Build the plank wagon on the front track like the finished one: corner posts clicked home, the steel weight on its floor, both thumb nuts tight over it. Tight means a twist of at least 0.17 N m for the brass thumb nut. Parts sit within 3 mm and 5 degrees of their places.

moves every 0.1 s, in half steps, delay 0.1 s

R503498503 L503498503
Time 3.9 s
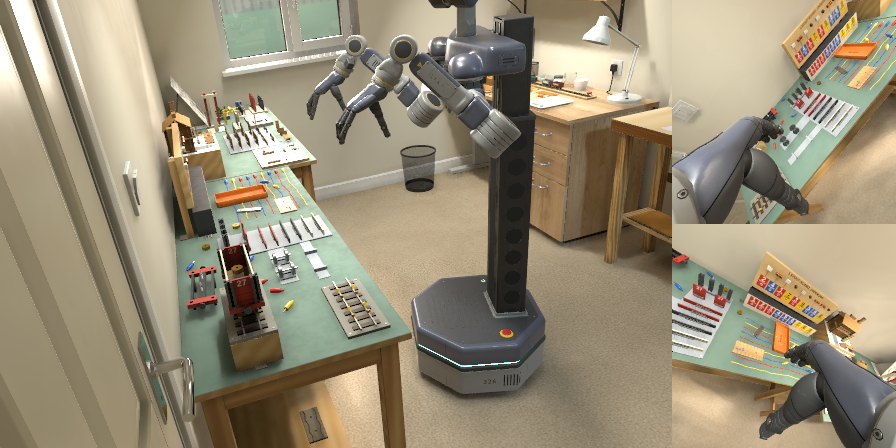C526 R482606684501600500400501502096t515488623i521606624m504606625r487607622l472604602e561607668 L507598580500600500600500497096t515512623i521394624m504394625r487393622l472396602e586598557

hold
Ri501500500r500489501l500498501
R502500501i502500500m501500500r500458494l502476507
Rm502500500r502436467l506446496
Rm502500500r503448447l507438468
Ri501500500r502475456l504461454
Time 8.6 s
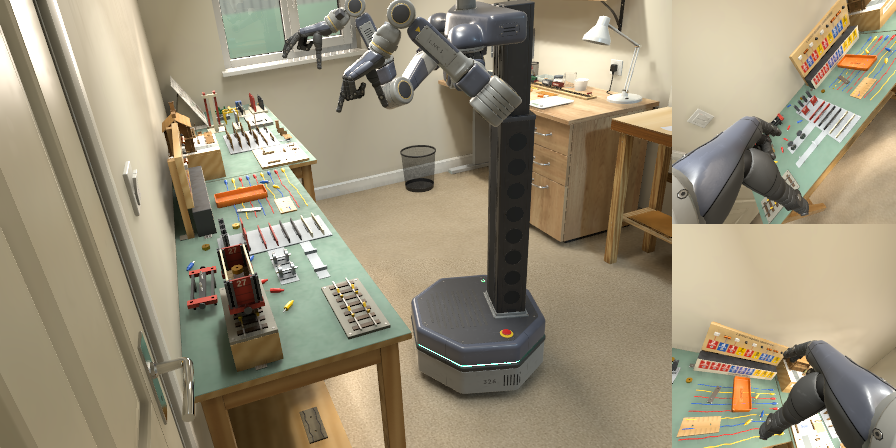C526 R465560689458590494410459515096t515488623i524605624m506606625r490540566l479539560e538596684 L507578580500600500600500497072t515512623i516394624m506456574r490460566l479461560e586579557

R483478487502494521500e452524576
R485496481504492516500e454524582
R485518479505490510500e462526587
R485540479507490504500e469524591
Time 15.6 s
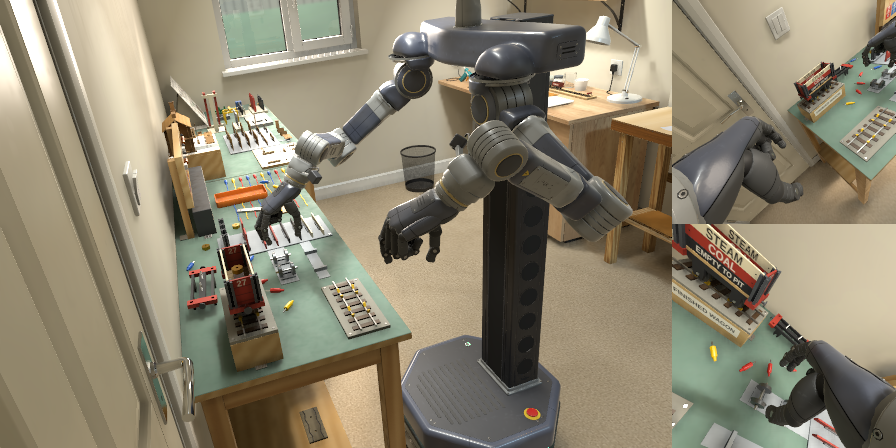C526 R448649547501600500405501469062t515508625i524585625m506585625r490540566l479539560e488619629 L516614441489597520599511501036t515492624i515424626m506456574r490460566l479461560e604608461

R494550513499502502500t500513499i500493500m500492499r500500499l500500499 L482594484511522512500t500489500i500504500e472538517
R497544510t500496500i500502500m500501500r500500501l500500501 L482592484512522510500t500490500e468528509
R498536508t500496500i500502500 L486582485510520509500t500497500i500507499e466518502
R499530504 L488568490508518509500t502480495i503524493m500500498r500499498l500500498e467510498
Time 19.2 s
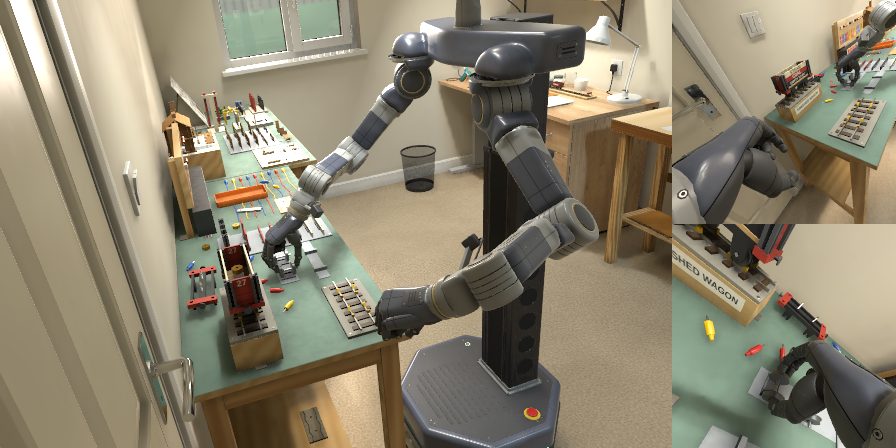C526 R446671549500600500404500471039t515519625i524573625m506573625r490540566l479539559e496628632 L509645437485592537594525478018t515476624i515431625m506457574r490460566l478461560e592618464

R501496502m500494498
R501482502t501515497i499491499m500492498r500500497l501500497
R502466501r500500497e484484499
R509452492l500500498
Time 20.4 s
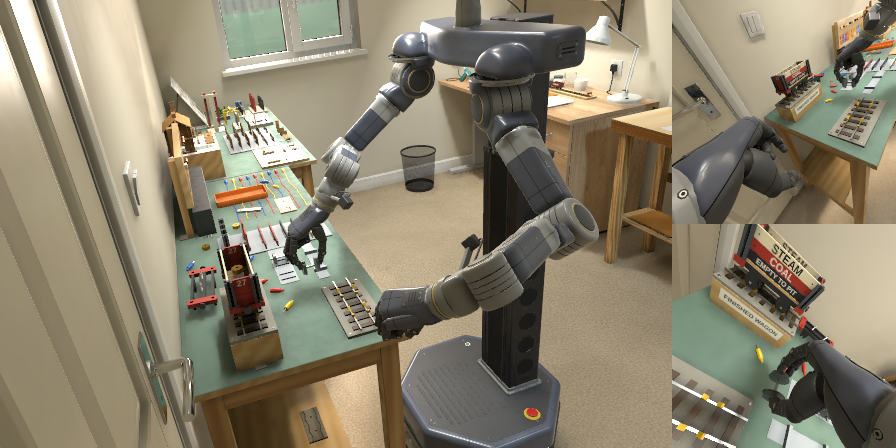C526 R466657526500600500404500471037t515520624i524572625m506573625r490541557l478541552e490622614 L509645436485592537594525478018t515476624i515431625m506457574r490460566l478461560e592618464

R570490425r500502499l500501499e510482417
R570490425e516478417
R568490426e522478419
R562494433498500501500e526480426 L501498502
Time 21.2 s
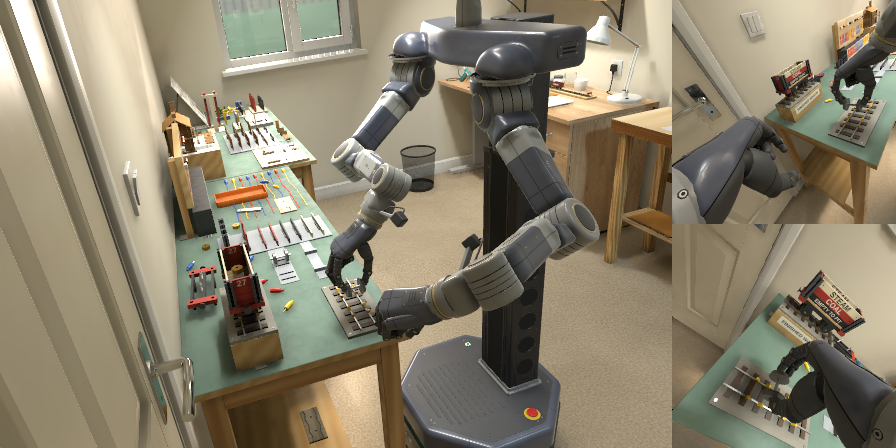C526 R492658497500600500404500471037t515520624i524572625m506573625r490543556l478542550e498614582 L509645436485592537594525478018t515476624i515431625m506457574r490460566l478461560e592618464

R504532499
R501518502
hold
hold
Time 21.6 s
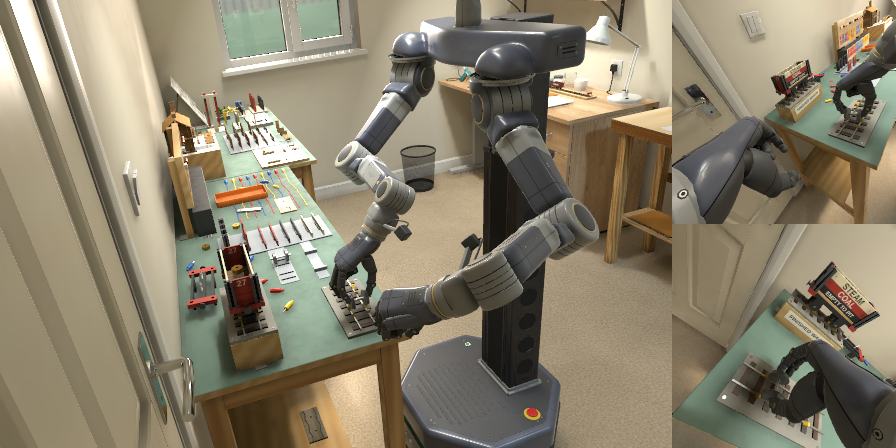C526 R492664496500600500404500471037t515520624i524572625m506573625r490543556l478542550e501617582 L509645437485592537594525478018t515476624i515431625m506457574r490460566l478461560e592618464

hold
R501502502500502500500
R499508502499506502500
R499514502
R501516502
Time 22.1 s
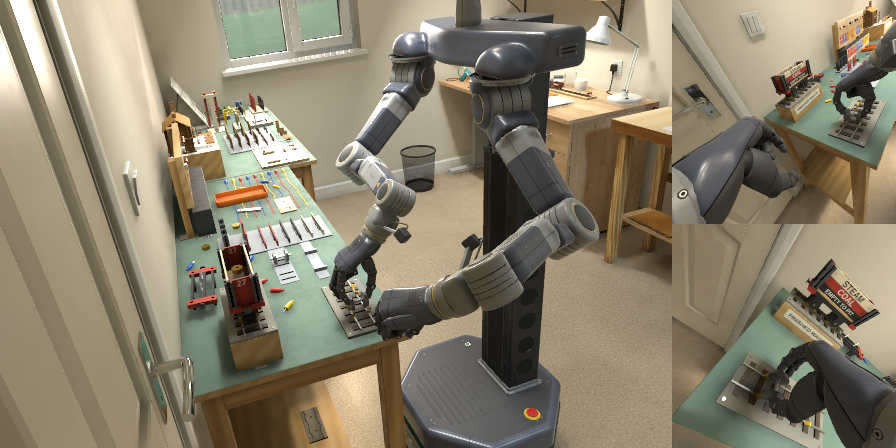C526 R492665496499600500404499473037t515520624i524572625m506573625r490543556l478542550e501617581 L509645436485592537594525478018t515476624i515431625m506457574r490460566l478461560e592618464

R501510502
hold
hold
Rt502511498i499494499m500495498
Rt501504500i500498500m500498500
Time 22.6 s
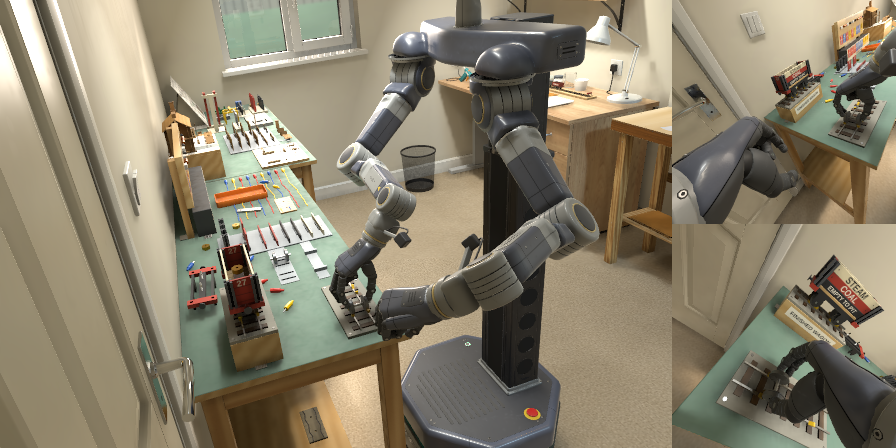C526 R492667496499600500404499473037t515520624i524572625m506573625r490543556l478542550e502617581 L509645436485592537594525478018t515476624i515431625m506457574r490460566l478461560e592618464

Rt500499500i500501500m500501500
Rt499498500i500502500m500502500
Rt499497500i500503500m500504500
Rt500496500i500504500m500504500
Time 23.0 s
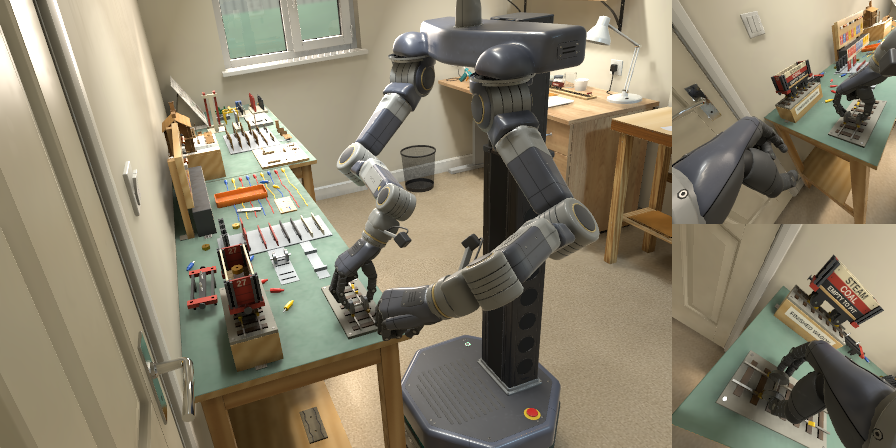C526 R492667496499600500404499473041t515518625i524574626m506575625r490543556l478542550e502617581 L509645436485592537594525478018t515476624i515431625m506457574r490460566l478461560e592618464

Rt500492500i500509500m500508500r500498504l501498504
Rr500499504l501497504
Rr500498507l500499504
Rl500499502
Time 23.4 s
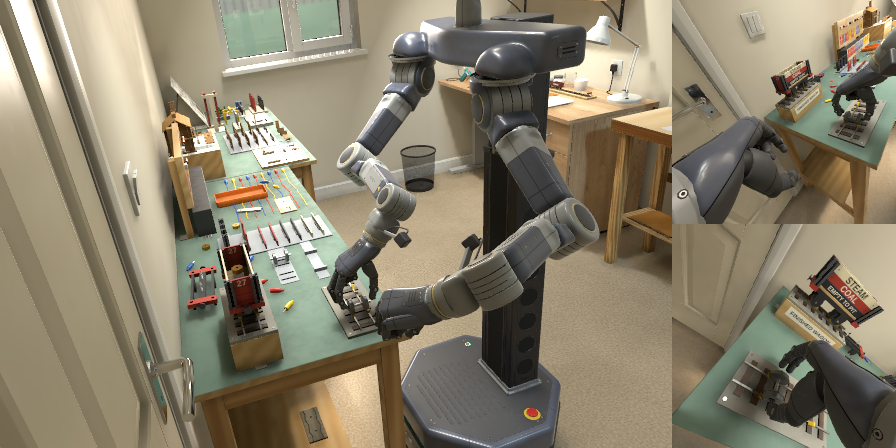C526 R492667496499600500404499473056t515511625i524583626m506582625r490541559l479540554e502617581 L509645436485592537594525478018t515476624i515431625m506457574r490460566l478461560e592618464

Rr499500504l500500502
R501496502r500500502
R501492502r500500502l500500502
R501480502r500500502
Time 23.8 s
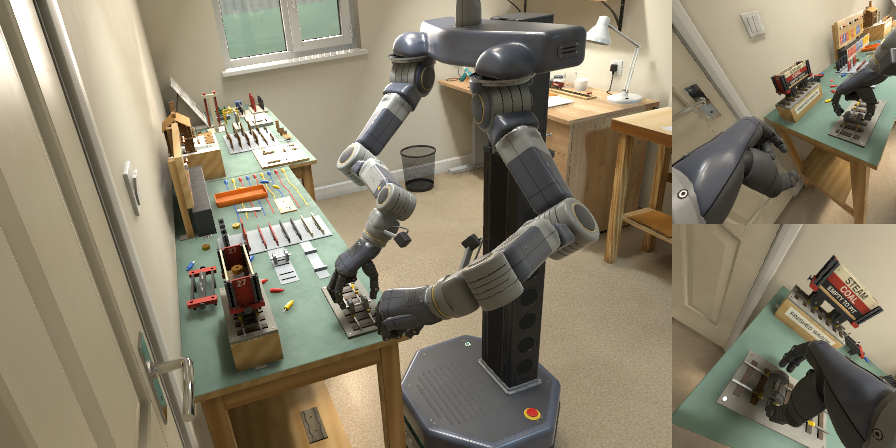C526 R492667496499600500404499473058t515510625i524583626m506583625r490541564l478540556e502617581 L509645436485592537594525478018t515476624i515431625m506457574r490460566l478461560e592618464

R501464504r500500502l500500502
R498450508
R491444516l501500502e478482504
R477456535
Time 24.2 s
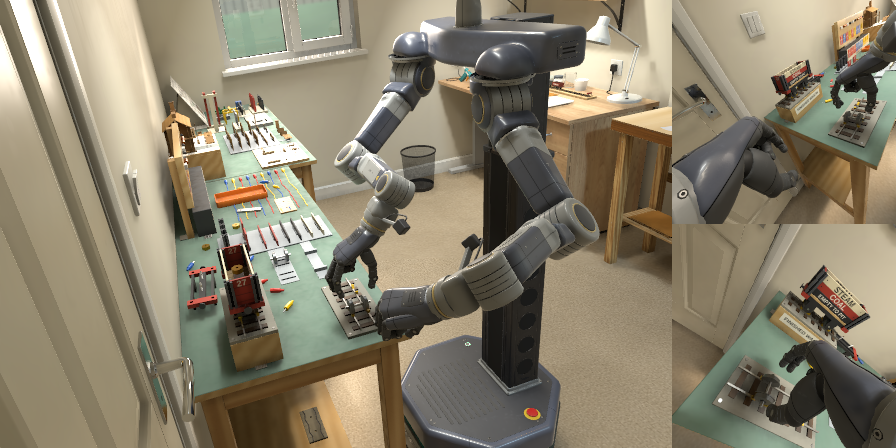C526 R492659497499600499404499473058t515510625i524583626m506583625r490541566l478539558e500616581 L509645436485592537594525478018t515476624i515431625m506457574r490460566l478461560e592618464

R466474552
R452490569
R444496581
R441500585501498498500e475518582
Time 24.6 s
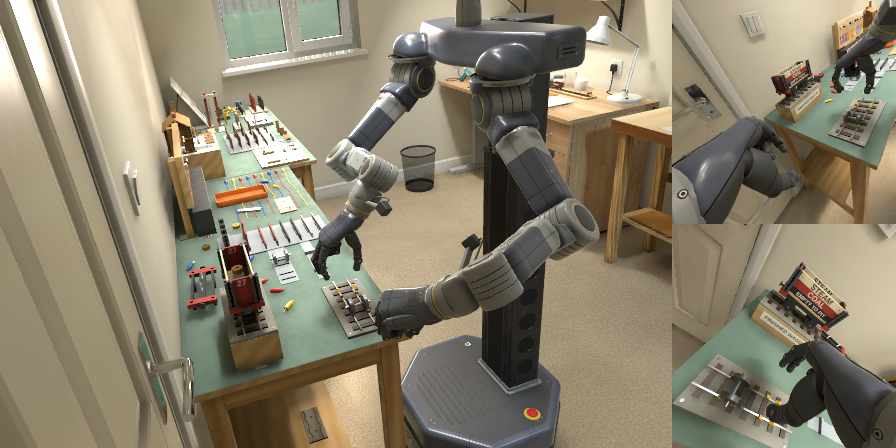C526 R483654509499600499404499473058t515510625i524583626m506583625r490541566l479539559e494617591 L509645436485592537594525478018t515476624i515431625m506457574r490460566l478461560e592618464

R441500585e479514584
R441500585e488514582
R443500585e497514580
R443500585502500501500e501512580
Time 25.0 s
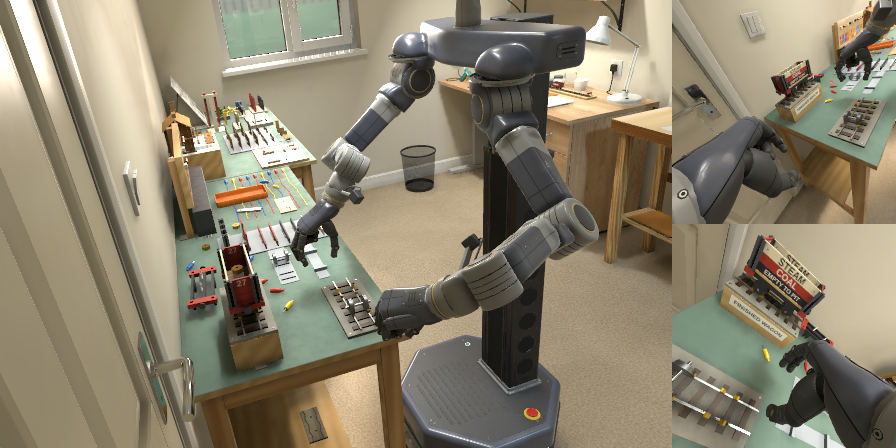C526 R469654528500600499404500472058t515510625i524583626m506583625r490541566l479539559e490621610 L509645436485592537594525478018t515476624i515431625m506457574r490460566l478461560e592618464

R441500587e506510577
R441500585e509508574
R441500585500498500500e512506570
R441498585e515502567
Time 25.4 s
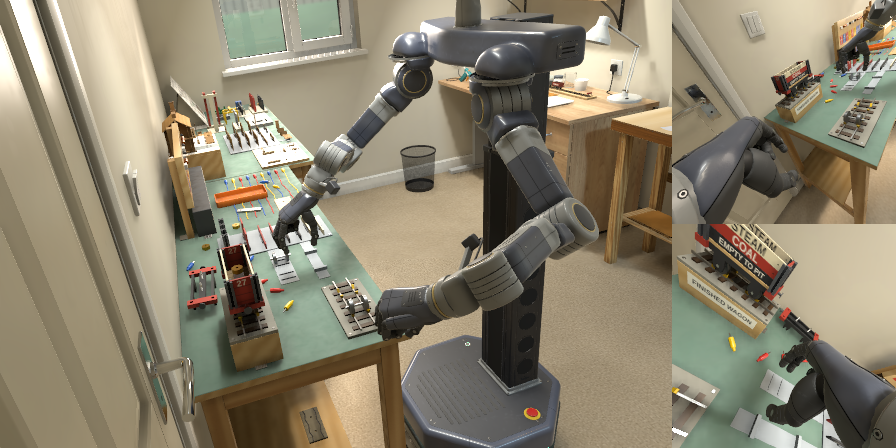C526 R456654546500600500404500472058t515510625i524583626m506583625r490541566l479539559e492624627 L509645437484592537594525478018t515476624i515431625m506457574r490460566l478461560e592618464

R441498585e517500561
R448504576e516500553
R455510566
R469526549
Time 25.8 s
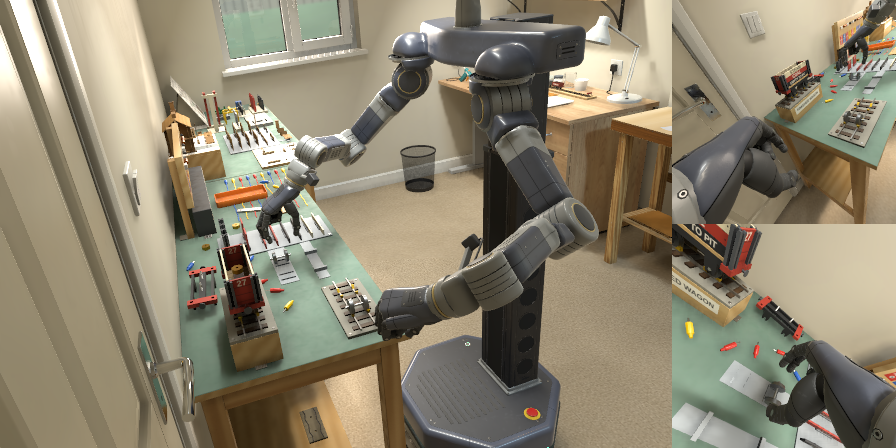C526 R444655563500600500404500471058t515510625i524583626m506583625r490541566l479539559e495624642 L509645437485592537594525478018t515476624i515431625m506457574r490460566l478461560e592618464

R481540530
R492540514
R498532506
R501518502500500500500
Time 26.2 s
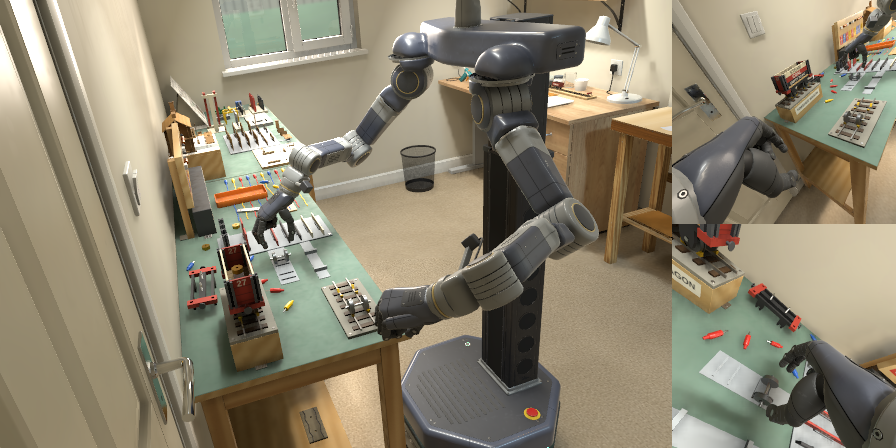C526 R440663569500600500404500471058t515510625i524583626m506583625r490541566l479539559e500627646 L509645437485592537594525478018t515476624i515431625m506457574r490460566l478461560e592618464

hold
hold
R502514501
R502528501
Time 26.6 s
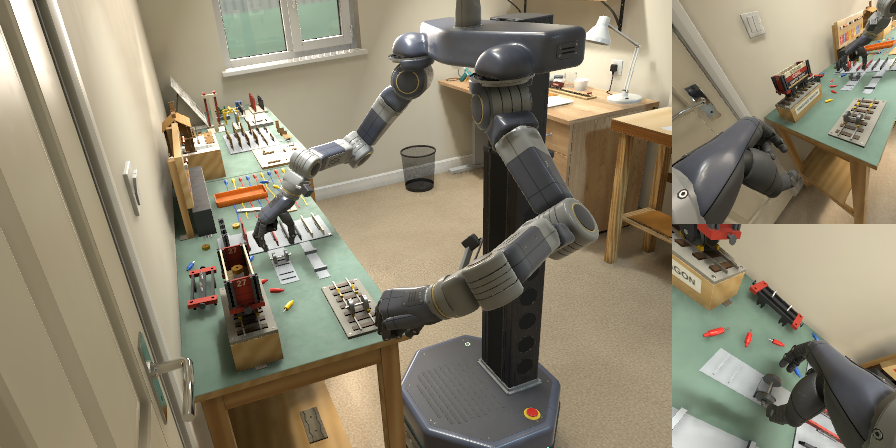C526 R440664569500600500404500471058t515510625i524583626m506583625r490541566l479539559e501628646 L509645436485592537594525478018t515476624i515431625m506457574r490460566l478461560e592618464

R504530501
R501524502e506502502
R501514502
R501504502
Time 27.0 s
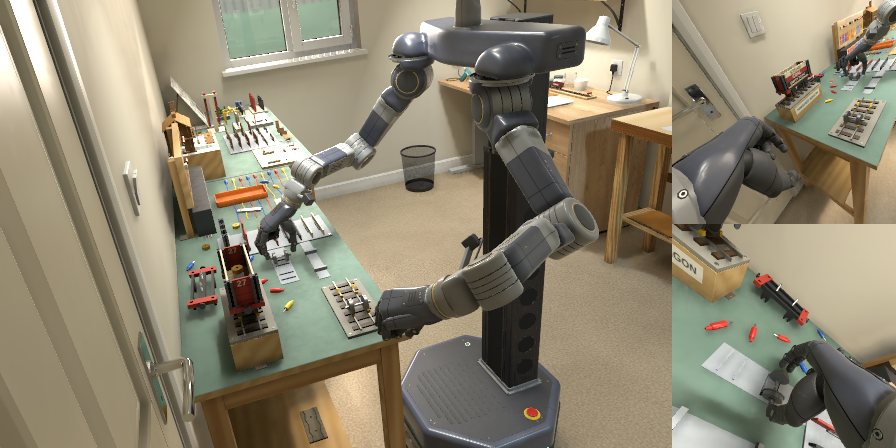C526 R440671568501600500404501471058t515510625i524583626m506583625r490541566l479539559e503629645 L509645436485592537594525478018t515476624i515431625m506457574r490460566l478461560e592618464

hold
hold
Rt500504500i500496500m500496500
Rt500505500i500495500m500495500
Rm500495500
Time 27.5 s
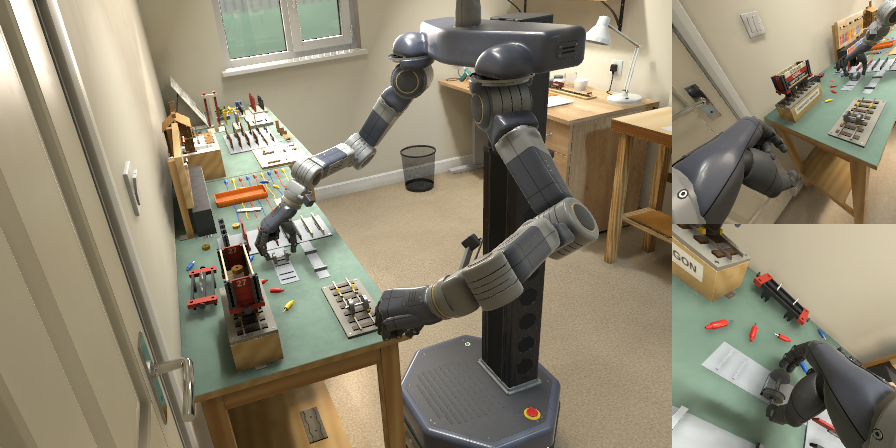C526 R440671568500600500404500471057t515510625i524583626m506583625r490541566l479539559e503629645 L509645436485592537594525478018t515476624i515431625m506457574r490460566l478461560e592618464

Rt500504500i500495500m500495500
Rt500504500i500495500m500495500
Rt500504500i500494500m500495500
Rt500504500i500494500m500495500
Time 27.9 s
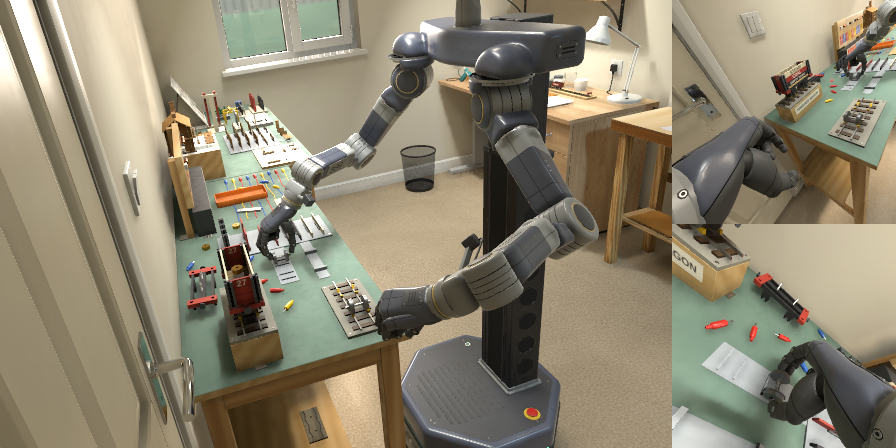C526 R440671568500600500404500471045t515516625i524576626m506576625r490541566l479539559e503629645 L509645436485592537594525478018t515476624i515431625m506457574r490460566l478461560e592618464

Rt500504500i500494500m500495500
Rt500499500i500499500m500495500
Rt500506499i500497499m500499499r500500499
Rt501512498i499495499m500497499r500500497l500500498
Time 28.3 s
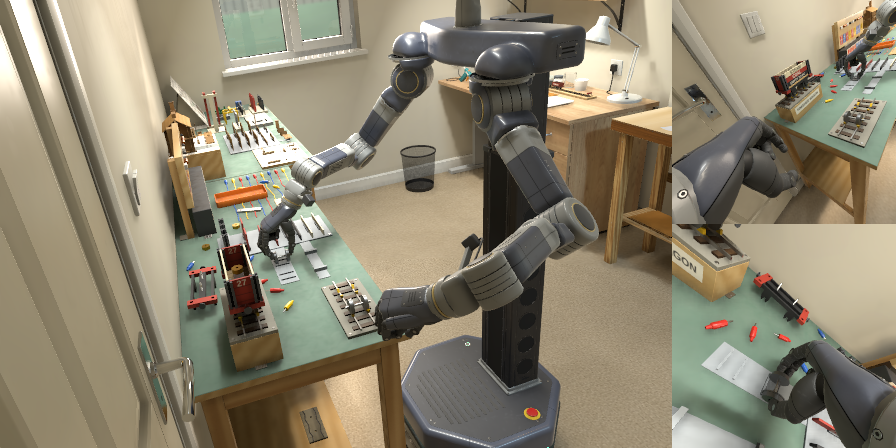C526 R440671568500600500404500471039t515517625i524572626m506571626r490541566l479539559e503629645 L509645436485592537594525478018t515476624i515431625m506457574r490460566l478461560e592618464

Rt501518497i499493499m500496498
R501496502t501516497m500494498r500500497l501500497
R501482502t501516497i499491498m500492498r500500497
R502466501l501500498
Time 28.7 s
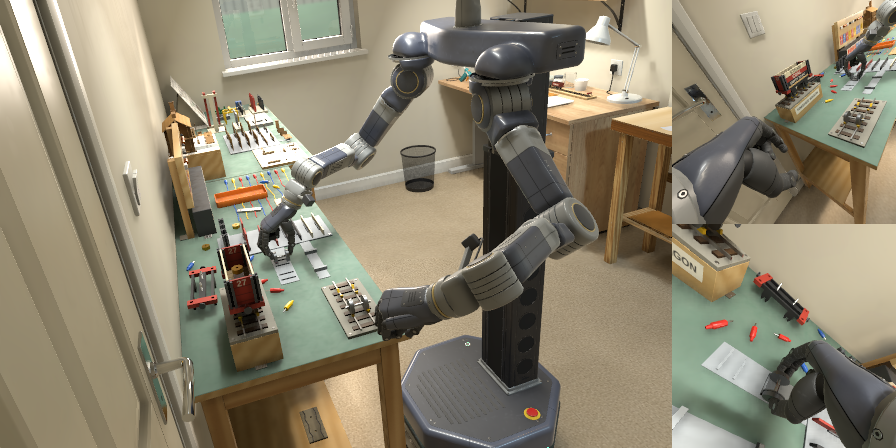C526 R441671568501600500404501471037t515519624i524572626m506572625r490540563l479539557e503629645 L509645436485592537594525478018t515476624i515431625m506457574r490460566l478461560e592618464

R509452492r500500497l500500498
R520448481
R536460463r500500497l500500498e477488479
R552476445e477494466
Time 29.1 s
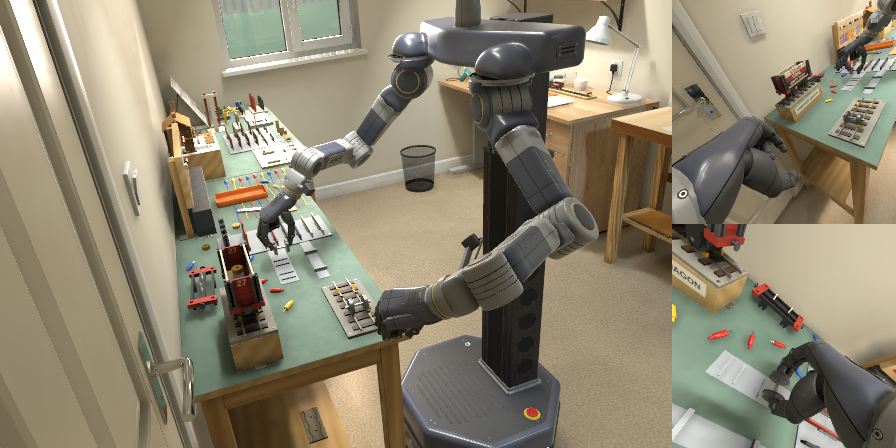C526 R442662566500600500404500471037t515519624i524571626m507571625r490540560l479540555e500627644 L509645437485592537594525478018t515476624i515431625m506457574r490460566l478461560e592618464

R562486433r500501497l500501498e481500453
R568490426e482500442
R569490424e482496436
R569490424r499501499l500501499e483494432
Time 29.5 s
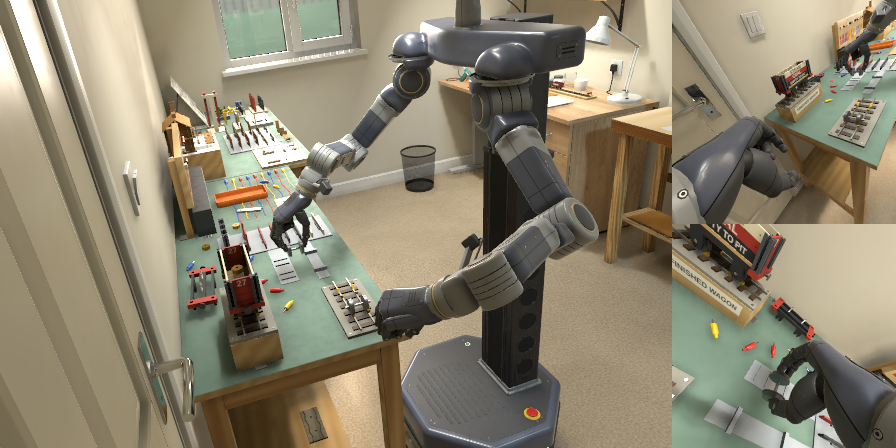C526 R455658552500600500404500471037t515519624i524571626m507571625r491541557l479540553e496627635 L509645436485592537594525478018t515476624i515431625m506457574r490460566l478461560e592618464

R568490426e486492427
R570490427e489490424
R570490425r500501499l500501499e493488419
R568490426500498500500e497486418
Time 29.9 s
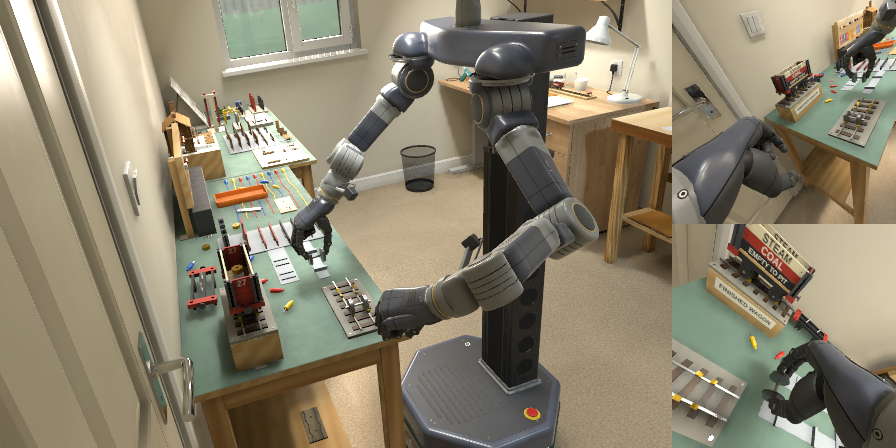C526 R470656535500600500404500471037t515519624i524571626m507571625r490542557l478541552e493625619 L509645436485592537594525478018t515476624i515431625m506457574r490460566l478461560e592618464

R561494435e503486426
R552502445e508488438
R537520461
R521536477
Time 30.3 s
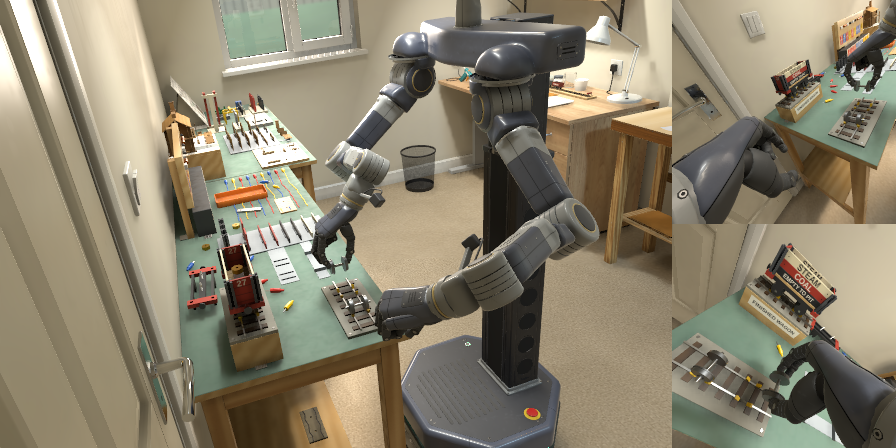C526 R483655520500600501404500471037t515519624i524571626m507571625r490542556l478542551e493622603 L509645436485592537594525478018t515476624i515431625m506457574r490460566l478461560e592618464

R511540493
R504532499
R501516502
hold
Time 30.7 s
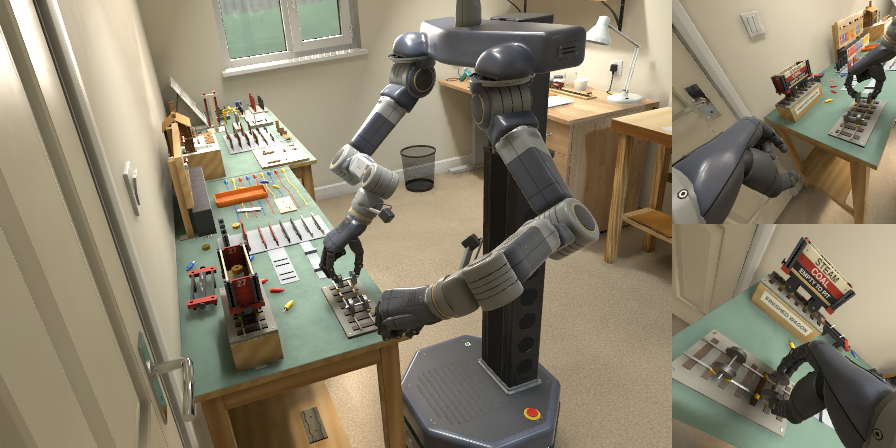C526 R486663516500600501404501471037t515519624i524571626m507571625r490542556l478542551e496624600 L509645436485592537594525478018t515476624i515431625m506457574r490460566l478461560e592618464

hold
hold
R499506504
R499514504
R499516502500502500500
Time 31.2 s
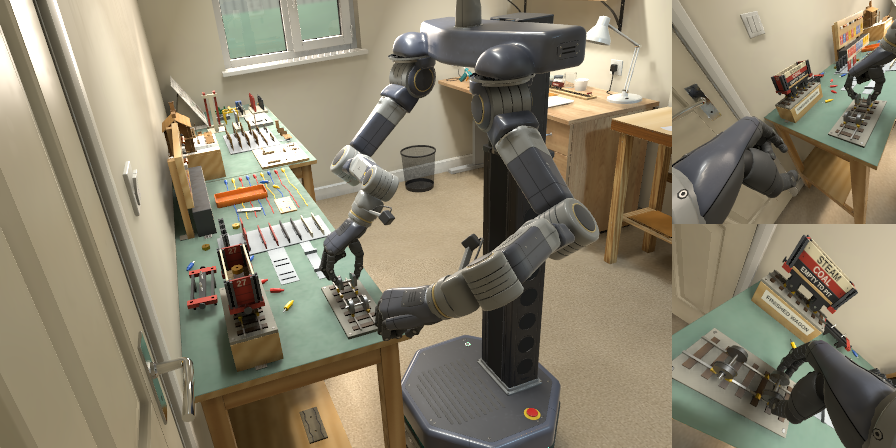C526 R486664516500600500404500471037t515519624i524571626m507571625r490542556l478542551e496625601 L509645436485592537594525478018t515476624i515431625m506457574r490460566l478461560e592618464

R501514502
R501508502
hold
Rt502516497m499493498r500501500
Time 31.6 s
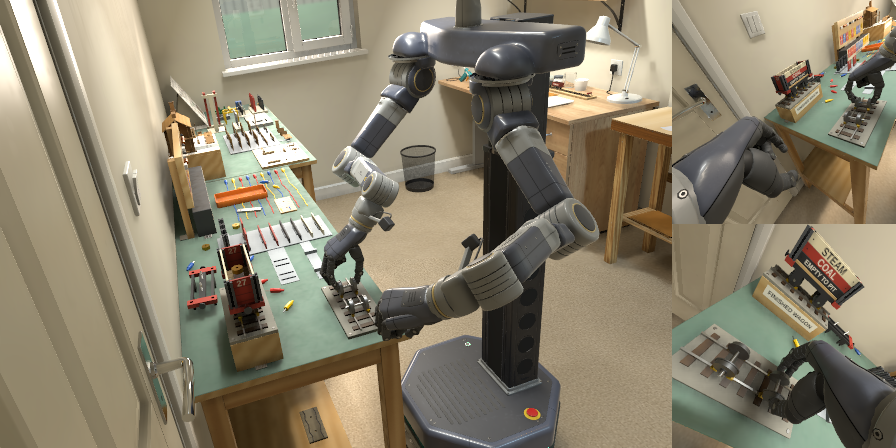C526 R486667516500600501404501471037t515519624i524571626m507571625r490542556l478542551e497626601 L509645436485592537594525478018t515476624i515431625m506457574r490460566l478461560e592618464

hold
Rt502512498i500494499m499494498
Rt500504500i500498500m500498500r500499500
Rt500499500i500501500m501501500
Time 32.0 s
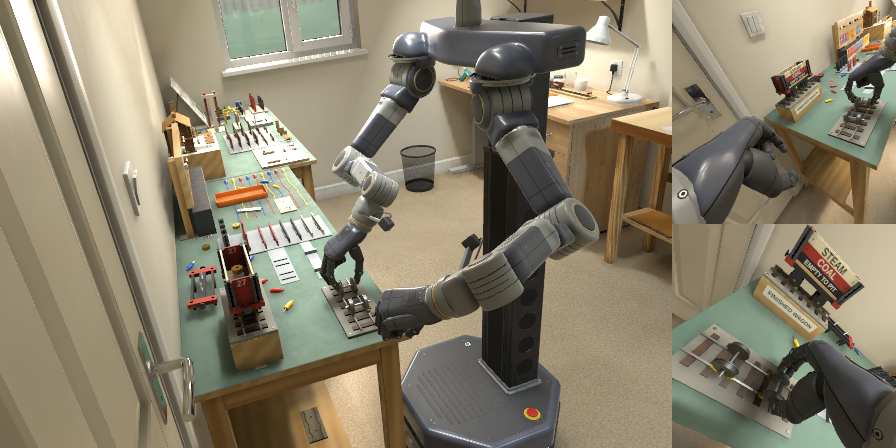C526 R486667516500600501404501471037t515519624i524571626m506571625r490543556l478542551e497626601 L509645436485592537594525478018t515476624i515431625m506457574r490460566l478461560e592618464

Rt500498500i500502500m501502500
Rt500497500i500503500m500504500
Rt500496500i500504500m500505500
Rt500493500i500509500m500509500r500499504l500498503
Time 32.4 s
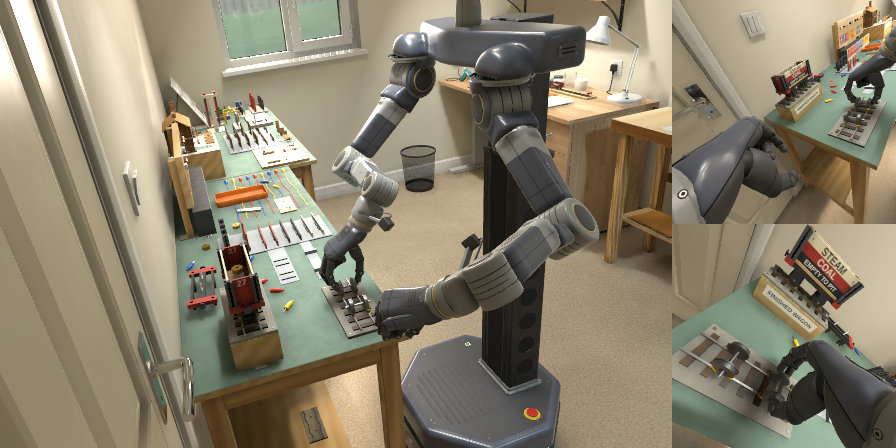C526 R486667516500600501404501471043t515516625i524574626m507574625r490542556l478542551e497626601 L509645436485592537594525478018t515476624i515431625m506457574r490460566l478461560e592618464

Rt500496500m500507500l500499503
Rr500499507l501498506
Rl500499504
Rl500500503
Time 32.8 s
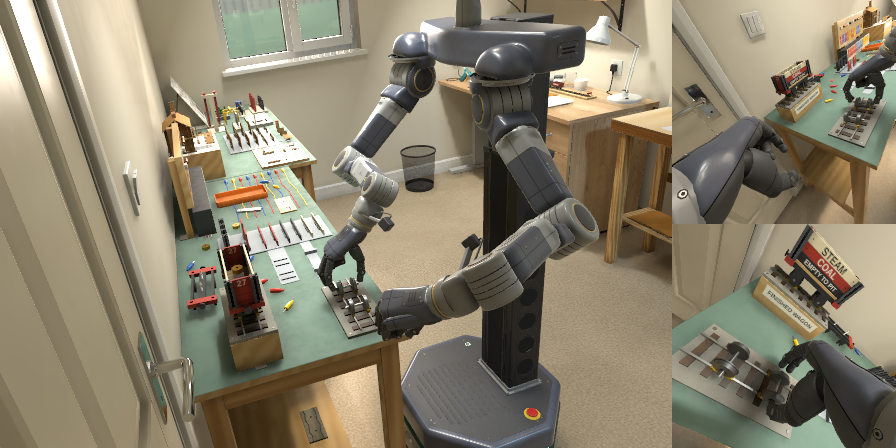C526 R486668516500600501404501471056t515511625i524582626m507582625r490541562l478540555e497626601 L509645436485592537594525478018t515476624i515431625m506457574r490460566l478461560e592618464

Rr500500502l500500502
R501494502r500500502
R501478502
R501460502r500500502l501500501
R502438501e481476486
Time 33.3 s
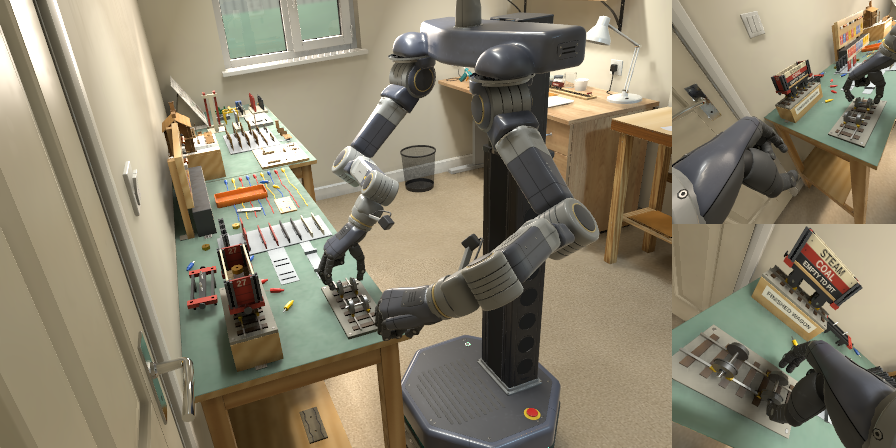C526 R486666516500600501404500471056t515511625i524582626m507582625r490541565l478540558e497625601 L509645436485592537594525478018t515476624i515431625m506457574r490460566l478461560e592618464

R502422501e476468482
R501420502l500499501
R501430502
R501448502
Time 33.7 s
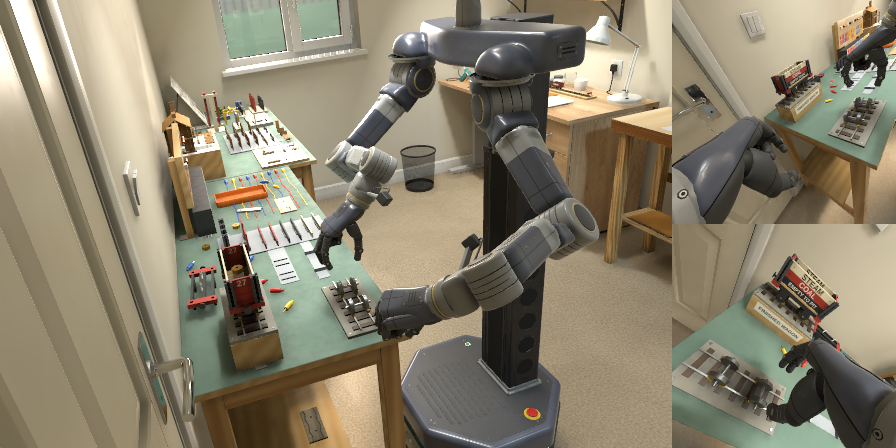C526 R486651516500600500404500471056t515511625i524582626m507582625r490541566l479540559e493620598 L509645436485592537594525478018t515476624i515431625m506457574r490460566l478461560e592618464

R501466502
R501482502
hold
hold
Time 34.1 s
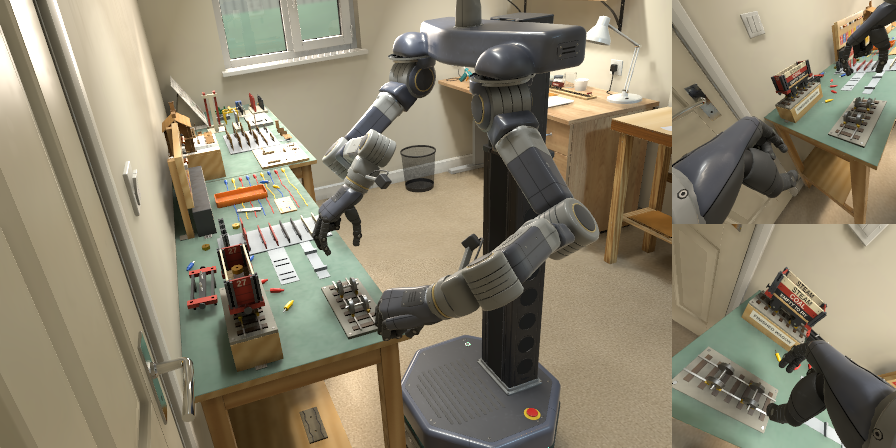C526 R486642516500600501404501471056t515511625i524582626m507582625r490541566l479539560e492617595 L509645436485592537594525478018t515476624i515431625m506457574r490460566l478461560e592618464

hold
B500500503
B500499514
B500498529
B501498543
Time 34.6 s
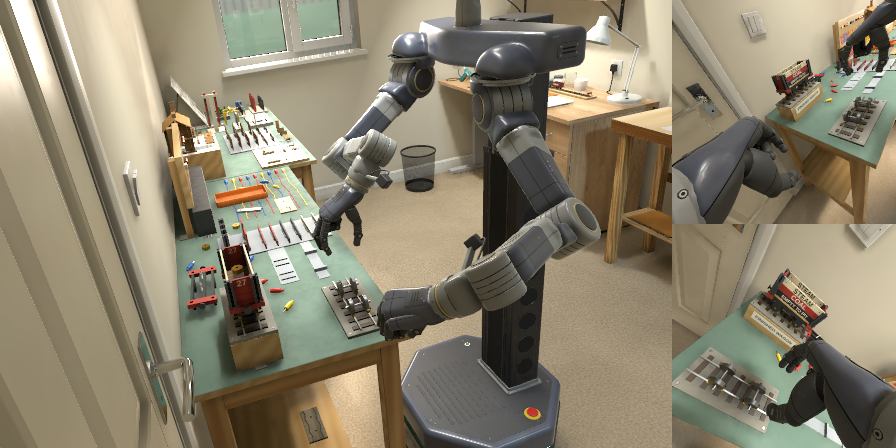C526 R487642515500600501405501470056t515511625i524582626m507582625r490541566l479539560e491617594 L511645436484592537595525479017t515476624i515431625m506457574r490460566l478461560e594618465

B501498554
B501497562
B501496568
B502496571
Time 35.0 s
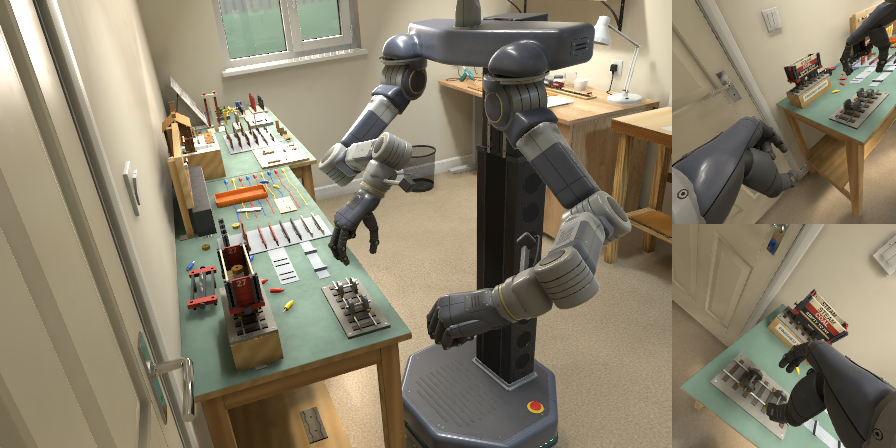C526 R497642501500600501411501455056t515511625i524582626m507582625r490541566l479539560e489617581 L534645427478592534597525494017t515476624i515431625m506457574r490460566l478461560e611618469

B502497571
B501497566
B501497558
B501498548
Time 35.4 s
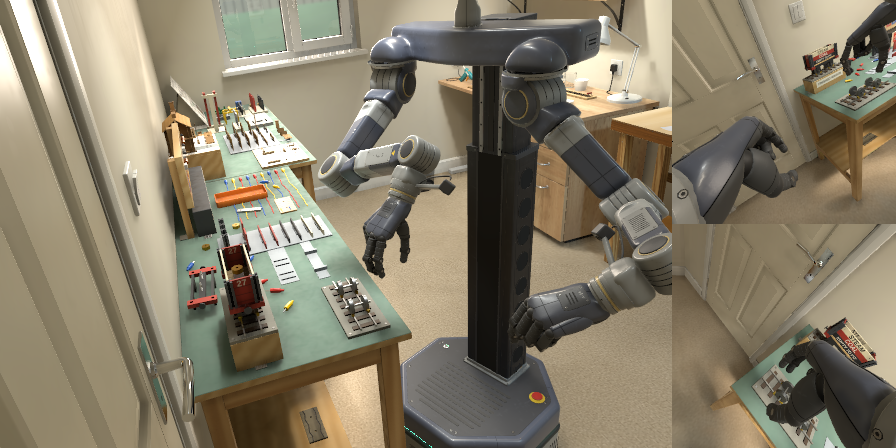C526 R514642487500600501422501437056t515511625i524582626m507582625r490541566l479539560e490617562 L566645422472592528596525515017t515476624i515431625m506457574r490460566l478461560e632618479

B501499536
B500499521
hold
hold
